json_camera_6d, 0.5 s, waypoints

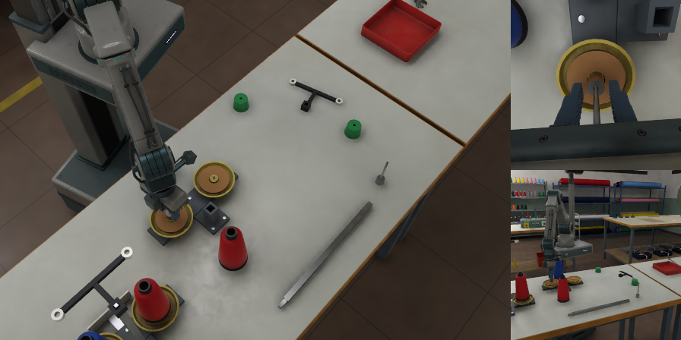R -208 99 1330, 0 52 85, 78 54 -33, 31. Base. Camera 1264, 0 -51 -86
{"arm": {"position": [-0.208, 0.099, 1.330], "rotation": [0.631, -0.663, 0.404, 0.776, 0.536, -0.333], "gripper": 0.031}, "base": [0.000, 0.000, 0.000]}

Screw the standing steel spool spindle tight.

{"arm": {"position": [-0.208, 0.098, 1.330], "rotation": [-0.454, -0.760, 0.465, 0.891, -0.394, 0.226], "gripper": 0.031}, "base": [0.000, 0.000, 0.000]}
